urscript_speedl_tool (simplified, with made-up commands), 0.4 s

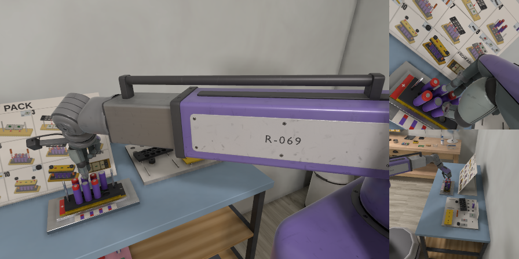R -298 370 525, 2 100 0, -46 1 89, 19, tips 14 30 122, 23 62 123, 5 64 123, -7 28 65, -17 30 57. Base. Camera 1317, 0 42 91, 100 0 0

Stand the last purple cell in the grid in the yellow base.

speedl(in_tool([-0.151, 0.153, -0.019, -0.01, 0.02, 0.49]), a=5)
rq_move(201)
set_thumb([0.000, 0.003, 0.000])
set_index([0.000, 0.003, 0.001])
set_middle([0.003, -0.002, 0.000])
set_ring([-0.003, 0.005, 0.020])
set_little([-0.002, 0.004, 0.028])
set_base([0.000, 0.000, 0.000])
